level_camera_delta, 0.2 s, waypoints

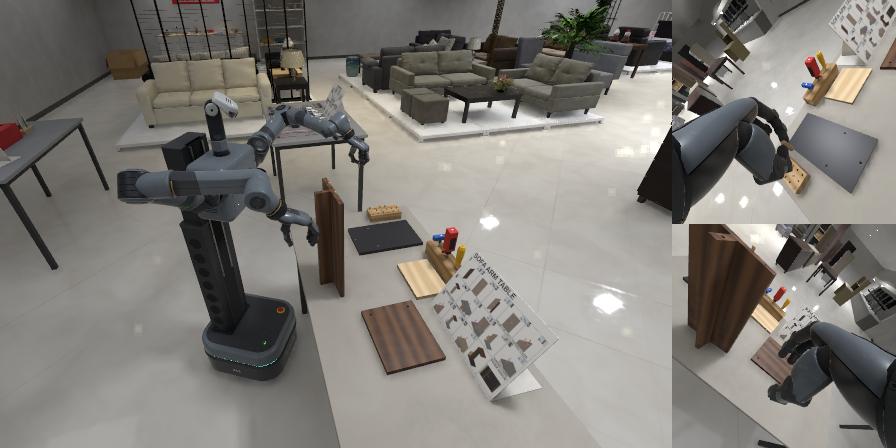R -123 642 872, 2 100 -1, 93 -2 36, 45, tips 17 16 124, 26 78 124, 6 78 124, -15 78 121. L 104 678 1525, 0 100 0, -97 0 23, 0, tips 17 -36 107, 25 -54 109, 6 -45 66, -13 -42 59. Base. Camera 1799, -1 56 83, 100 1 0

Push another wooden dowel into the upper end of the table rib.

R500500500t500500500i500500500r500500500 L478483454500501501500t501496498i500503498m500500500r500500500 B500500500
